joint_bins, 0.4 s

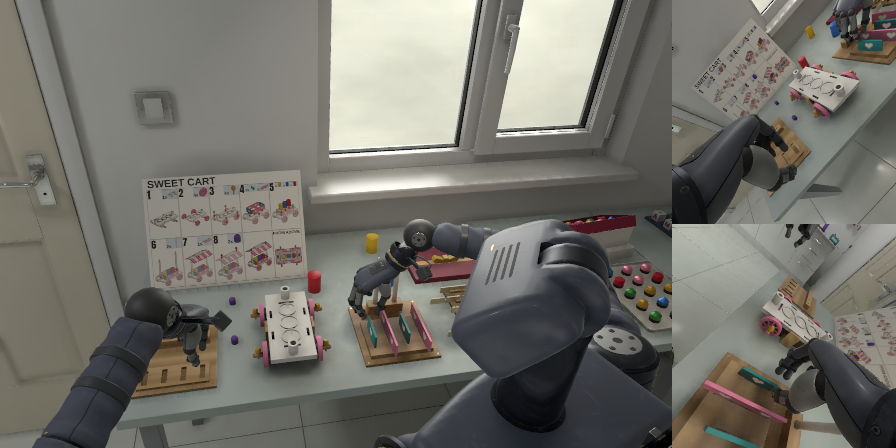R joints 81 47 -85 94 100 -55 -28, 558 -143 79, 0 0 -100, 36 93 0, 18, tips 15 30 124, 24 63 126, 6 63 125, -10 40 66, -21 39 60. L joints 80 66 -71 108 85 -64 7, 541 260 162, 1 0 -100, -82 57 0, 11, tips 15 -28 124, 16 -66 125, 6 -43 74, -10 -41 66, -21 -39 60. Torso joints 577. Base. Camera -158 381 868, 73 -43 -53, -50 -87 2

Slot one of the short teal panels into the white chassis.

120 126 128 123 128 131 117 47 128 128 128 128 128 128 128 128 128 128 128 128 128 128 128 128 128 128 128 128 128 128 29 128 128 128 128 128 128 128 128 128 128 128 128 128 128 128 128 128 128 128
